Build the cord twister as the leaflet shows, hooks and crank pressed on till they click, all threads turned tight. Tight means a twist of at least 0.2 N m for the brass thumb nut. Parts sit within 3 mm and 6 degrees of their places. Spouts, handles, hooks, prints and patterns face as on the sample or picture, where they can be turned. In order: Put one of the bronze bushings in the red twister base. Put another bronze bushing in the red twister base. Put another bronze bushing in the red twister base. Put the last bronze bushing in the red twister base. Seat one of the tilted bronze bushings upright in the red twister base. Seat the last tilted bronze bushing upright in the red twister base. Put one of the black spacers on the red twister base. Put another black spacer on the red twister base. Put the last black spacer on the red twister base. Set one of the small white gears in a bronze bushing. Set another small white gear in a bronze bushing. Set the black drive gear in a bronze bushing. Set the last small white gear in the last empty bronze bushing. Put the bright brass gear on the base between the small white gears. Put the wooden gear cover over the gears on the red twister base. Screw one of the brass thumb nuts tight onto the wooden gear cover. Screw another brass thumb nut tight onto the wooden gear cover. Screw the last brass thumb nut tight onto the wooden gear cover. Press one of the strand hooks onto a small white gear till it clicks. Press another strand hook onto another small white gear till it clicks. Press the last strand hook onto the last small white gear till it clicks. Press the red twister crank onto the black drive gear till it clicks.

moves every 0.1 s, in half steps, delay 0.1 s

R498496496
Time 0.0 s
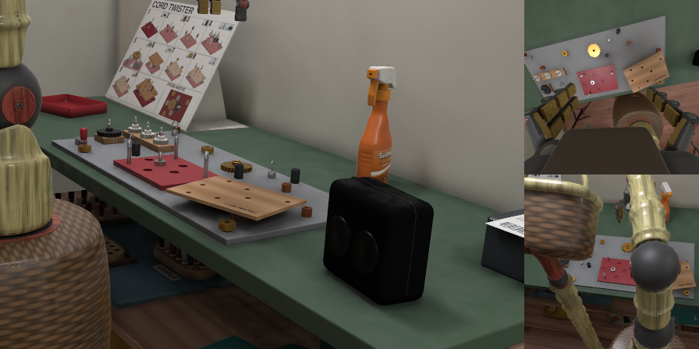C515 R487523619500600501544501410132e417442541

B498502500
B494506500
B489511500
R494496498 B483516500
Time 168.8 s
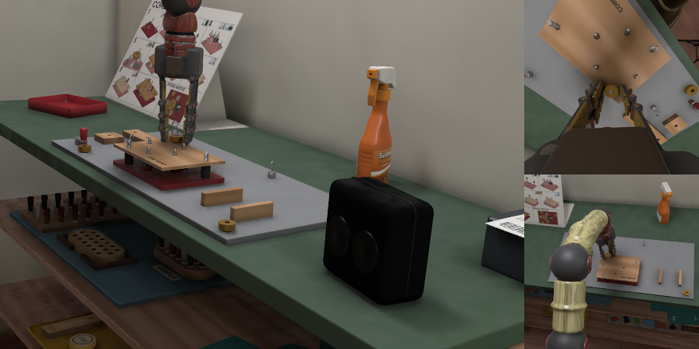C515 R464586649501600500400501504035e392466592

R499496497499392502500
R499498497500392500500
R499498497502390501500
R499496494502390501500
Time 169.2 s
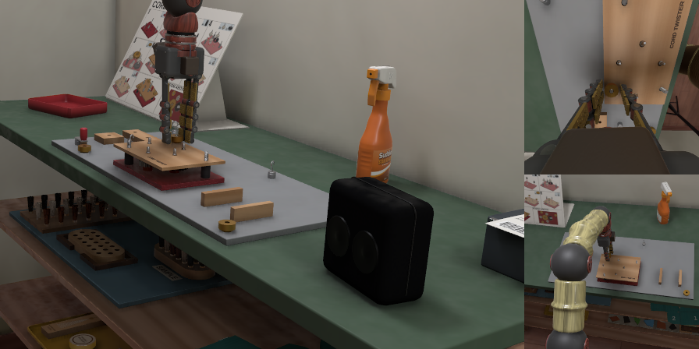C515 R465586649500600500429500429035e392466592

R501496496502392501500
R499496497500392500500
R498496499500390500500
R498496499500390500500
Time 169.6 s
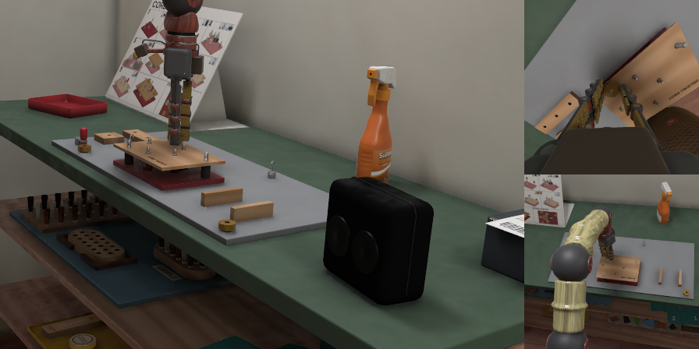C515 R465586649500600500503500400035e392466592

R499496497500390500500
R499496497499390502500
R499496497501392503500
R499498497502392501500
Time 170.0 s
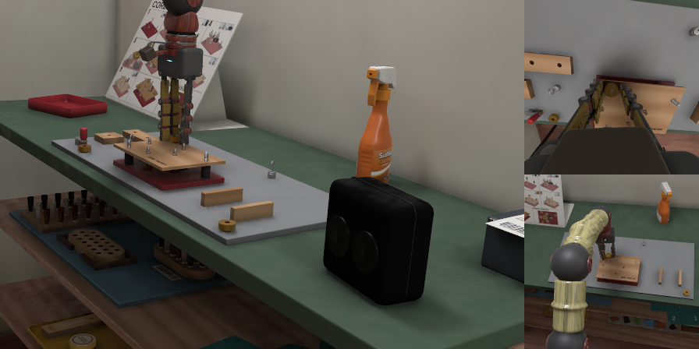C515 R465586649500600500576500435035e392466592

R498498496502390501500
R498496496500390500500
R499496497500390500500
R498496499500390500500
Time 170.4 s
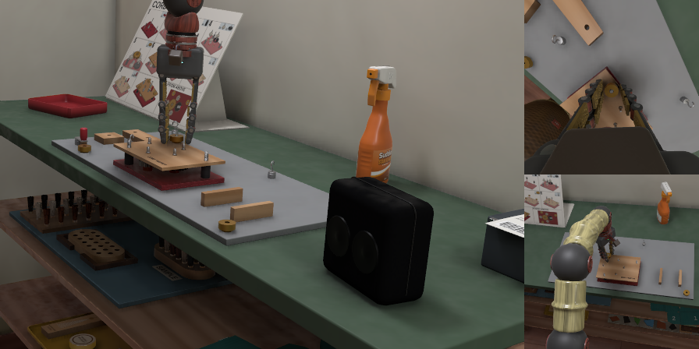C515 R465586649500600500599500511035e392466592

R497496498502392501500
R498496496502392501500
R499496494500390500500
R498498496500390500500
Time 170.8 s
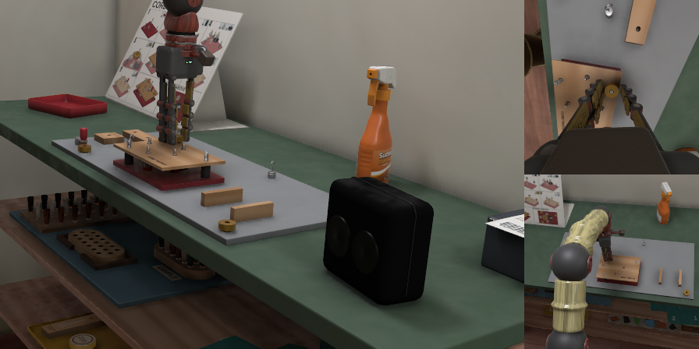C515 R465586649500600500560500580035e392466592

R498498499502392501483
R499496497502392501500
R499496497500398500500
R498496496500436500500
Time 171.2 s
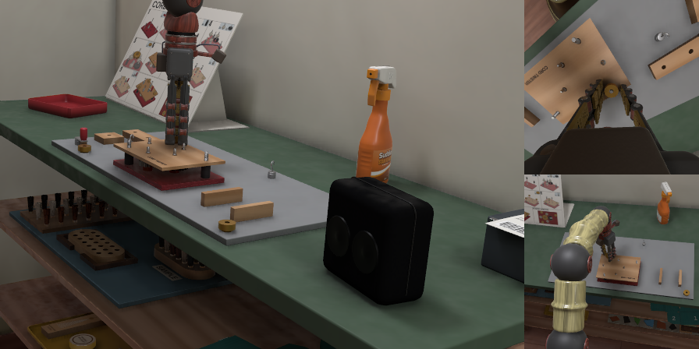C515 R465586649500600500482500598035e392466592

R498496496500476500500
hold
hold
hold
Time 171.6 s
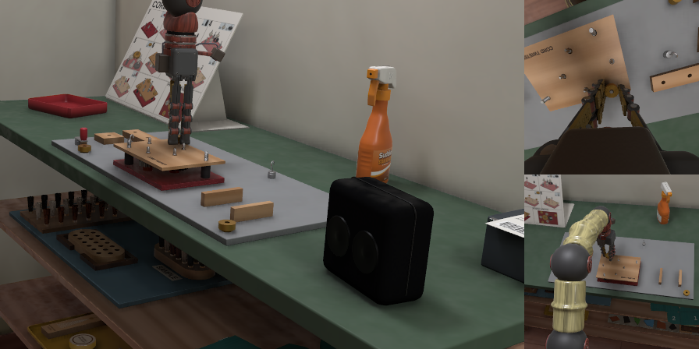C515 R465586649500600500464500593027e392466592

hold
R499496497500546500500
R499496497500592500500
R499496497500608500500
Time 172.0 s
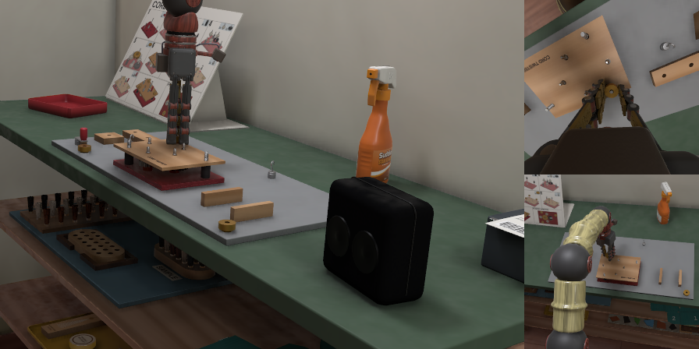C515 R465586649500600500486500599026e392466592

R499496497499610497500
R499496497499610497500
R499496497498608499500
R499496497500608500500
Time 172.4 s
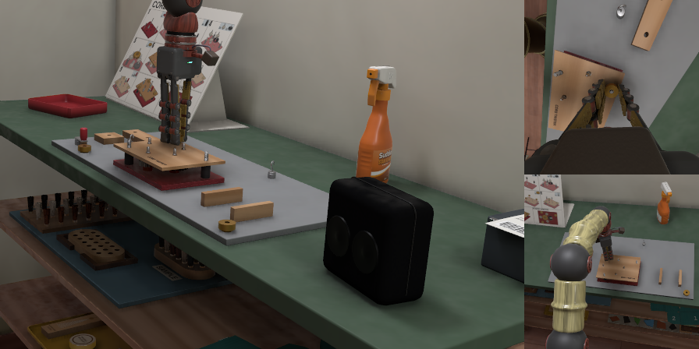C515 R465586649500600500563500577026e392466592

R499496497500610500500
R499496497498610499500
R499496494498610499500
R499496494500610500500
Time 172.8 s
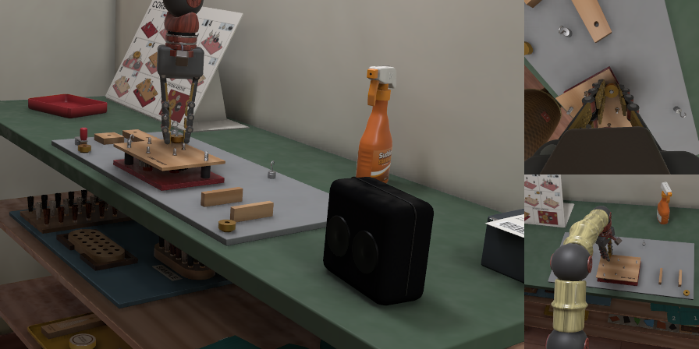C515 R465586649500600500600500506026e392466592

R499496494500610500500
R498496496498608499500
R498496496498608499500
R498496496499610497500
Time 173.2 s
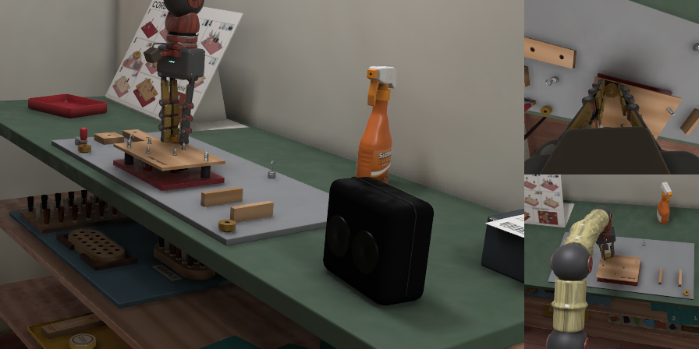C515 R465586649499600500573501431026e392466592

R498496496499610497490
R498496496498610499500
R498496496498610499500
R498496496498608499500
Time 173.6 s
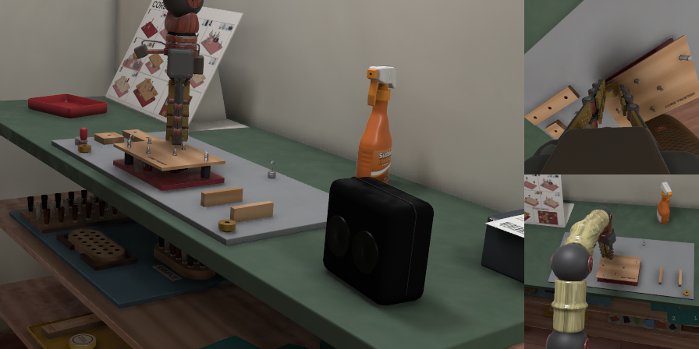C515 R465586649500600501499501400026e392466592

R498496496498608499500
R498496496498610499500
R498496496498610499500
R497496498498610499500
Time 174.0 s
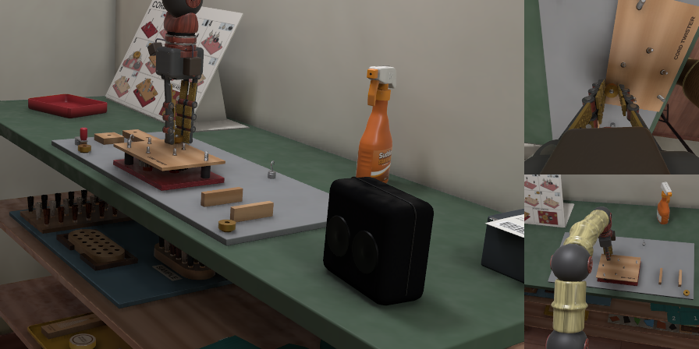C515 R465586649500600501426501433026e392466591

R497496498498608499500
R497496498500608500500
R497496498500610500500
R498496496500610500500
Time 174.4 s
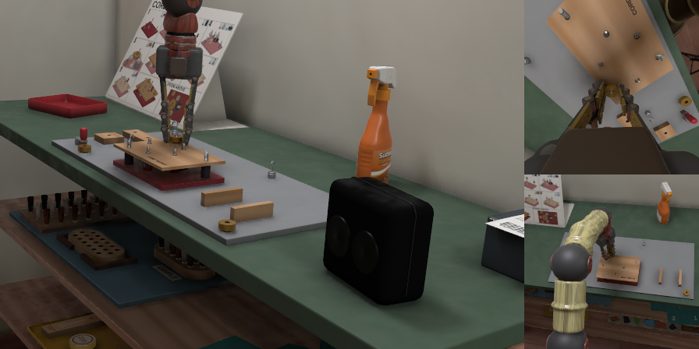C515 R465586649500600500400500508026e392466592

R499496497500602500500
R499496497498564499500
hold
R499496497500504500500
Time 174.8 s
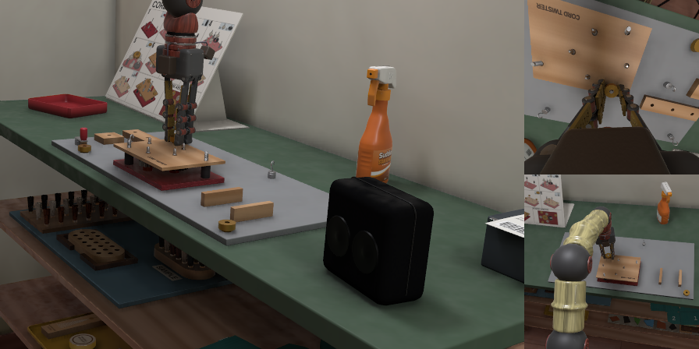C515 R465586649500600500422500562026e392466592

hold
hold
R498496496500500500510
R498496496500500500509
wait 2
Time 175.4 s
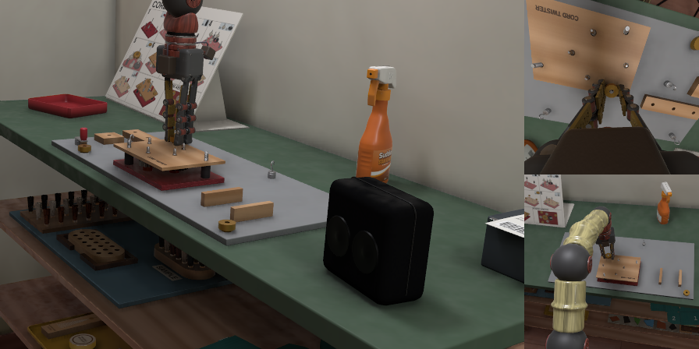C515 R465586649500600500422500563026e392466592

hold
hold
R499498497500492500500
R499498497500454500500
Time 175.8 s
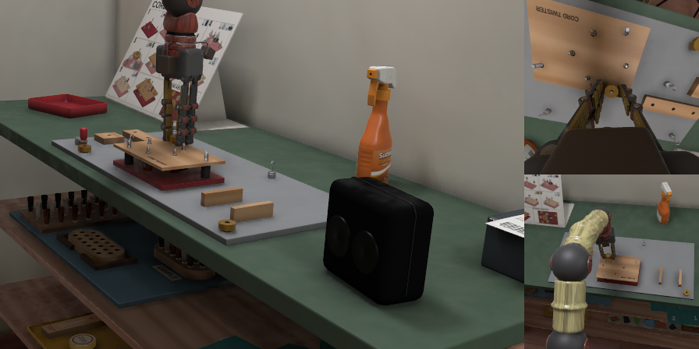C515 R464586649500600500422500563035e392466592

R499496497500412500500
R499496497500394500500
R498496496502392501500
R498496496502390501500
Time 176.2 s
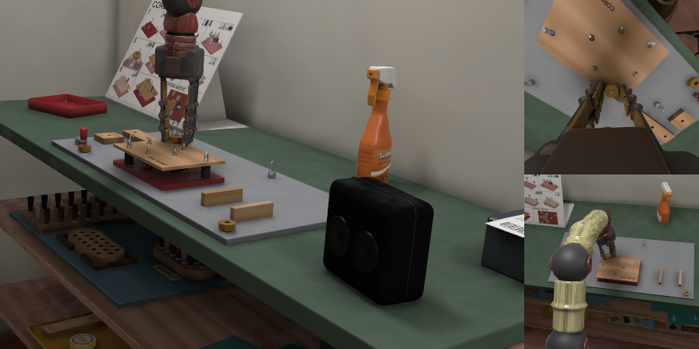C515 R465586649500600500401500514035e392466592

R499496497500390500500
R499496497500390500500
R499498497501392503500
R499496497501392503500
